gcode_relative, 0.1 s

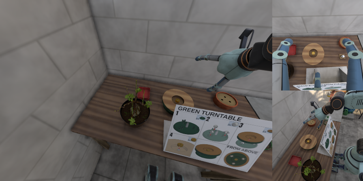R 454 0 398, 69 0 -73, -36 -87 -34, 142, tips 0 -82 147, 71 41 147, -71 41 147. Base. Camera 53 230 644, 64 17 -75, 26 -96 0

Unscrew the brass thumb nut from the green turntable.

G91 G1 X1.3 Y0.8 Z-5.2 A0.8 B1.0 C-0.7 S142.1
M100 (thumb) 0.0 3.5 0.0
M100 (index) -3.0 -1.5 0.0
M100 (middle) 3.0 -1.5 0.0
M100 (base) 0.3 -0.2 0.0
